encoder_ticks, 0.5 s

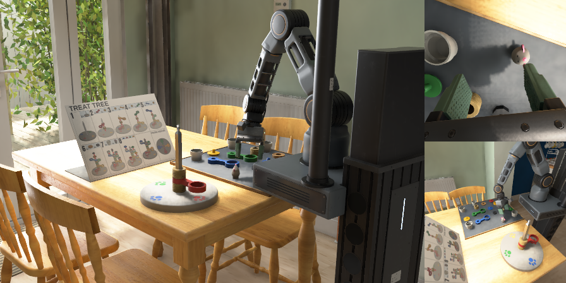R joints 3 31 125 24 40 29, 386 36 97, -20 28 -94, 79 61 1, 72. Torso joints 508. Base. Camera -903 1136 592, 78 -57 -25, -59 -81 0
2077,2395,3465,2324,2508,2377,72,508,0,0,2048

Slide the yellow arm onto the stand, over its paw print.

2263,2360,3555,2074,2287,2487,72,508,0,0,2048
